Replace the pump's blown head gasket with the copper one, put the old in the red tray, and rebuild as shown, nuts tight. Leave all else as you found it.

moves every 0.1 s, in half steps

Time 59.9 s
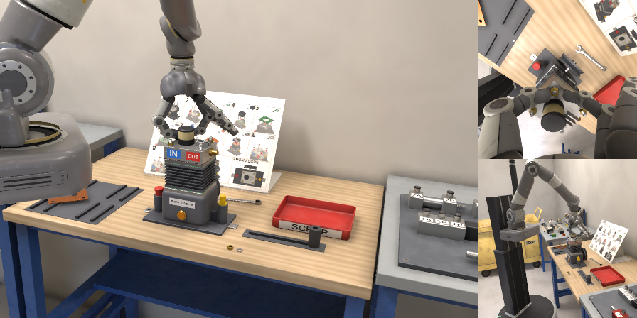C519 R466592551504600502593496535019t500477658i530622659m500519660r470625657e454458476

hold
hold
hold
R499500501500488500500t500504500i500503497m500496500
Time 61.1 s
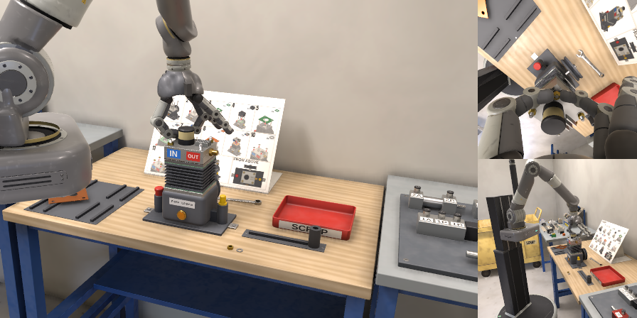C519 R465592552505600503589494546008t500482657i530618663m500513659r470619661e454458476

R500498500t500508496i500492506m500487493r500492506
Ri500492505r500492506
R500496500i500492505r500492505
Ri500493504r500492505
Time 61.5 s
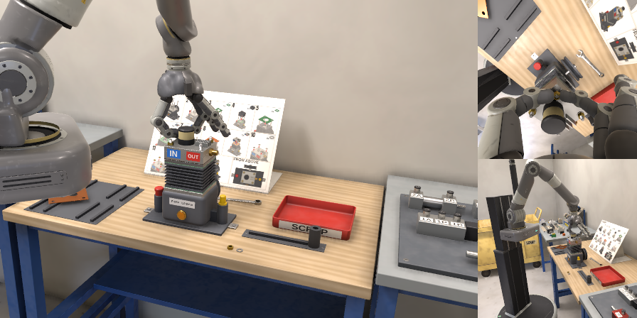C519 R465592552505600503589495545007t500483657i530608670m500513659r470610668e454457476

R500494500i500493504r500492505
R501492499i500493503r500492505
R501488499i500494503r500492504
R500484500i500495502r500495502
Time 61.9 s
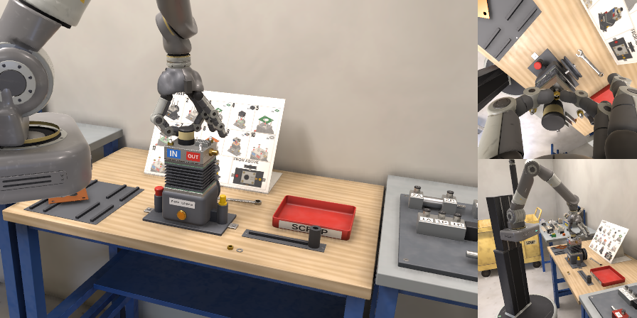C519 R465590551505600503589494546007t500483657i530599674m500513659r470600674e453457475

R500478500i500495502r500497501
R503462497500502500500r500497501
R508446491500506500500
R528450466499520501500e474478460
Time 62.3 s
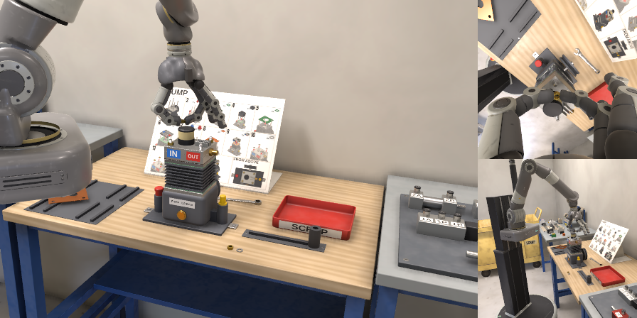C519 R466582551505600503590494543007t500483657i530595676m500513659r470595676e448453471

R551470441499536501500e478482459
R565496426499546501500e486486465
R569516422499548501500
R569526422499548501500
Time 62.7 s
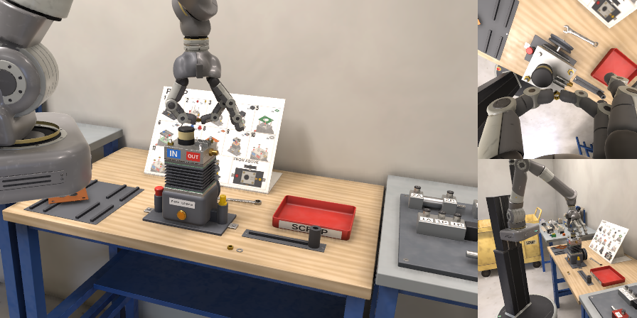C519 R478579535505600501599495513007t500483657i530595676m500513659r470595676e445450463

R570526420499550501500
R570524420500550500500
R569526422500548500500
R567528423500550500500
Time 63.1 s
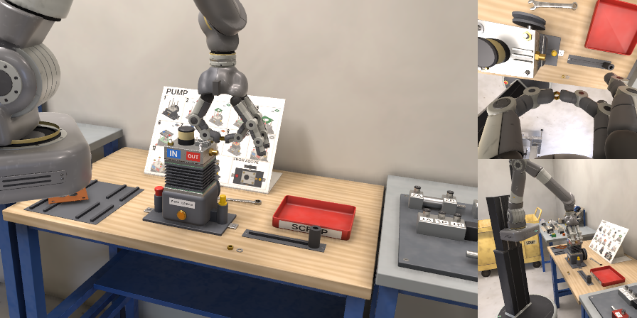C519 R494585517503600499597497474007t500483657i530595676m500513659r470595676e447451458

R566534425500552500500e533516479
R559552432500554500500e546524485
R551570441500558500500
R537586463500558500500
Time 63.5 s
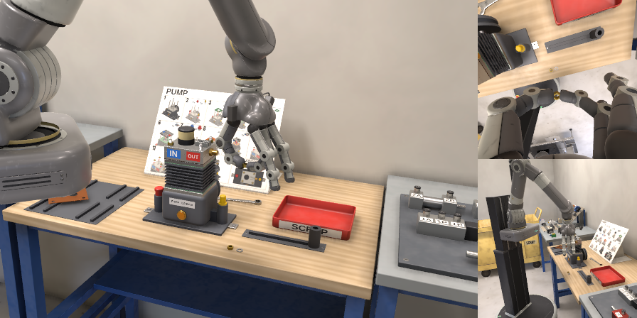C519 R507597502501600499577498436007t500483657i530595676m500513659r470595676e457456455

R522598479500556500500
R509604490501554499500
R501606499501550499500
R497606503501548499500
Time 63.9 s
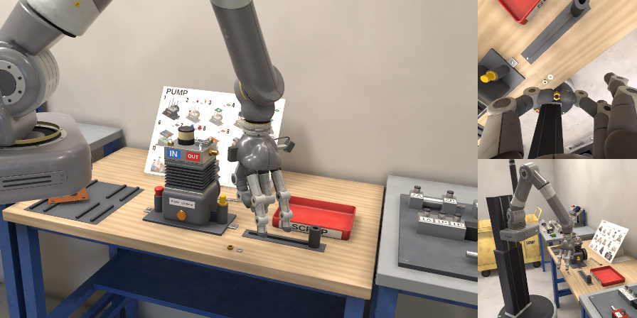C519 R510620498500600499544499410007t500483657i530595676m500513659r470595676e471467463

R499602504501546499500
R499588501501540499500e540556542
R500572500501530499500
R499550501501518499500
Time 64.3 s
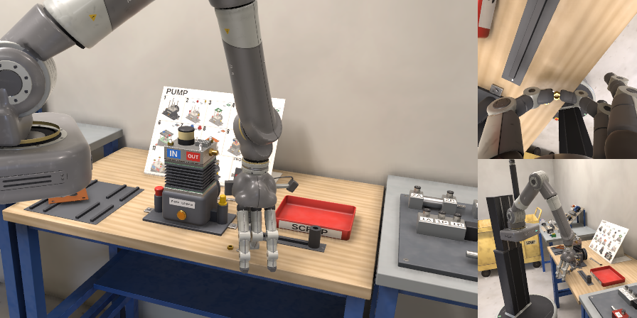C519 R510640499499600500514500401007t500483657i530595676m500513659r470595676e481480472

R499532501
R500516503
hold
hold
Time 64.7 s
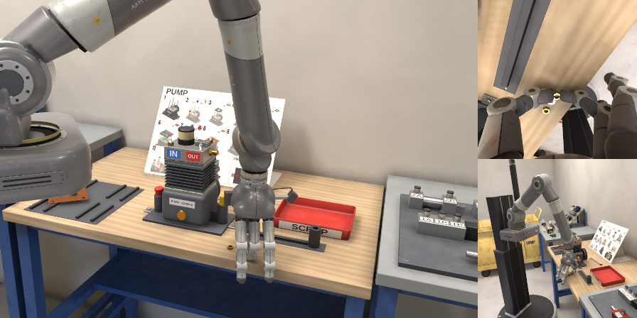C519 R510645499500600500512500401007t500483657i530595676m500513659r470595676e483484474

hold
hold
Rt500506497m500490495
Rt500502499m500496498
Rt500499500m500501500
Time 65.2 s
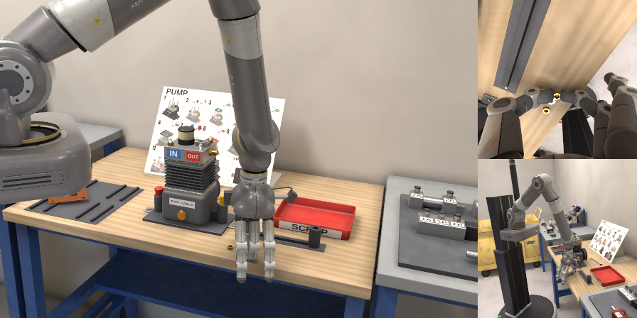C519 R510644499500600500512500401009t500482657i530595676m500514660r470595676e483483475

Rt500498500m500502500
Rt500497500m500502500
hold
hold
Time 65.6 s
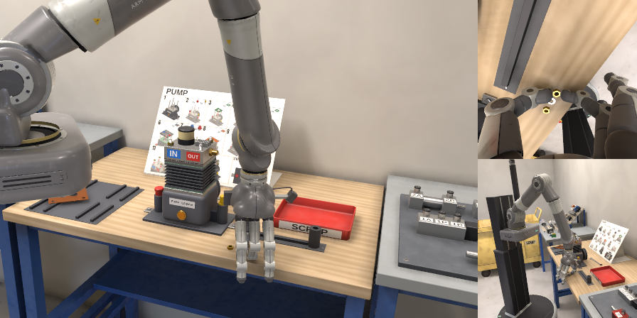C519 R510644499500600500512500401013t500479657i530595676m500516660r470595676e483483475

Rt500501500i500510495m500502500r500510495
R500498500t500500501i500517491r500519489
R500484500500498500500i500517490r500520488
R499466499500494500500i500516489m500501500r500518488
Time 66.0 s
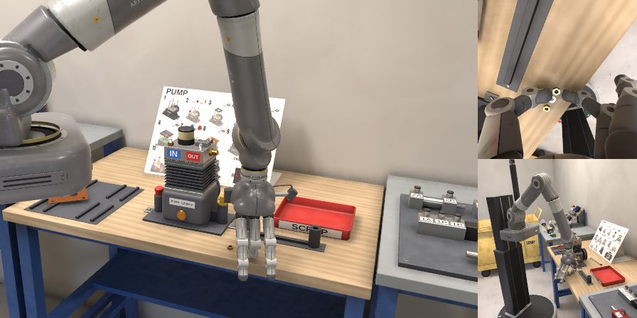C519 R510642499500600500513500401015t500479658i530611667m500518660r470614665e482482474

R500446497500484500500i500513491
R501428499500472500500i500509493r500507494
R500412500500462500500i500506495
R500402500500458500500r500502498e456442441
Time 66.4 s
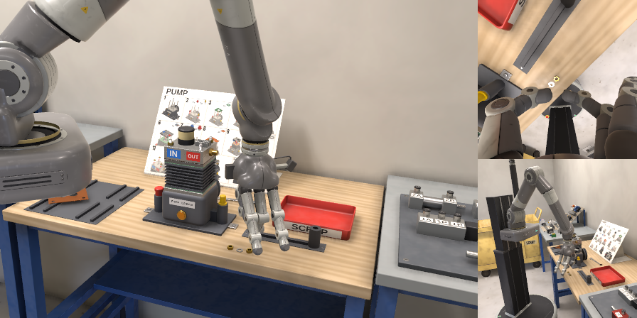C519 R510625499501600500536500407016t500479658i530621661m500518660r470621660e475471467

R500396500500456500500i500503497r500505496e452446440
R499396501499454501500i500505496
R491398510500452503500r500502498
R480404522500448503500
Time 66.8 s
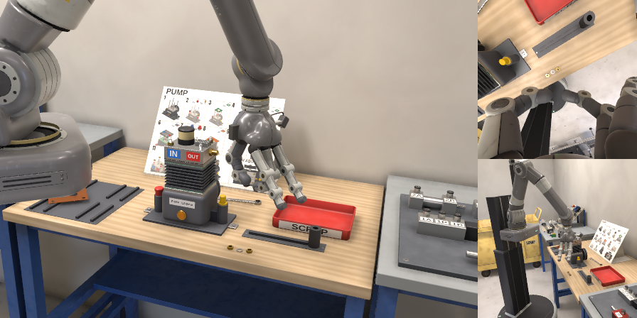C519 R509601500501600500567500426016t500479658i530623659m500518660r470625657e462459456

R466414537499446501500
R454428553499446501500
R442448566500448503500e468482503
R437464572500452503500e481490509
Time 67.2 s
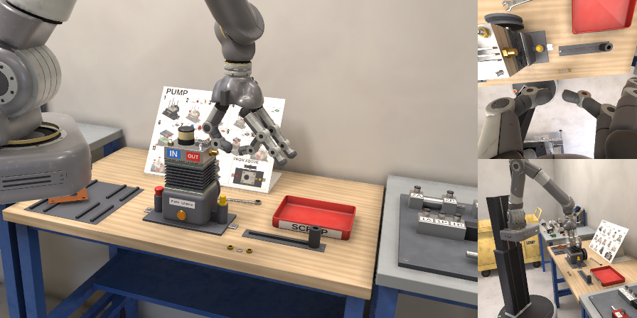C519 R497587513501600500591499459016t500479658i530624658m500518660r470624657e451452455

R434472575500454503500e485494516
R431476578500454503500e488496522
R431476578500456500500e493498523
R433476577500456500500
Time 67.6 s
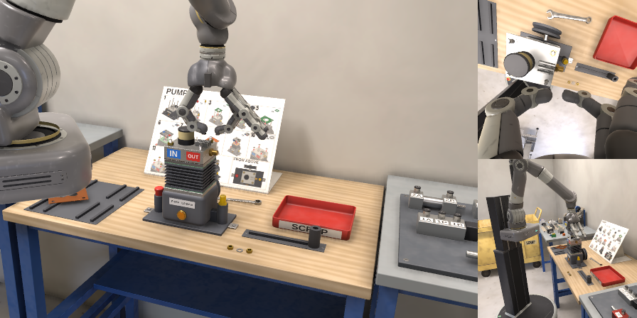C519 R483581530501600500600499494016t500479658i530624658m500518660r470624657e448451460

R434476575501456501500
R434480575501456501500
R435498574501458501500
R442518566500462503500
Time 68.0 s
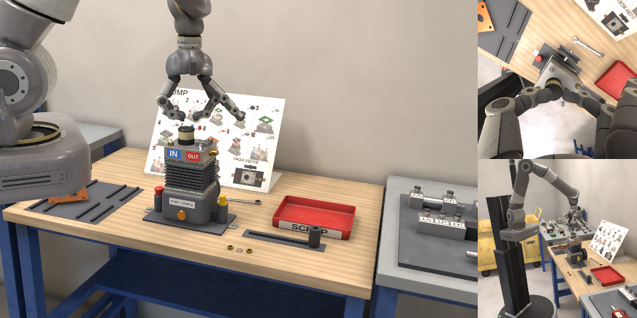C519 R468579547500600500596500527016t500479658i530624658m500518660r470624657e449453467

R464540543500474500500
R482554519500488500500
R493548505e529524519
R500536500e522516509
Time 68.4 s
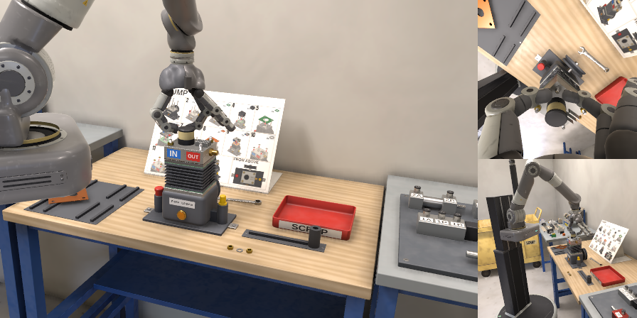C519 R464589551500600499594500535016t500479658i530624658m500518660r470624657e455458475

R501524499
R500514500
R501508499
hold
